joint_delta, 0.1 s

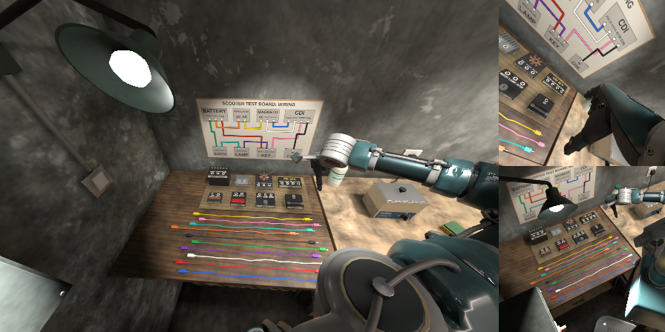R joints 77 117 -87 125 52 -66 60, 306 -544 266, -11 -12 -99, 73 -69 0, 72, tips 15 -12 123, 15 105 124, 6 44 75, -10 40 66, -21 39 59. Torso joints 838. Base. Camera 115 -60 717, 58 -47 -66, -63 -77 0

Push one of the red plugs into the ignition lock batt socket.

R497502492508488501510497t500503501i500495501m500500500r500500500l500500500 B500500500
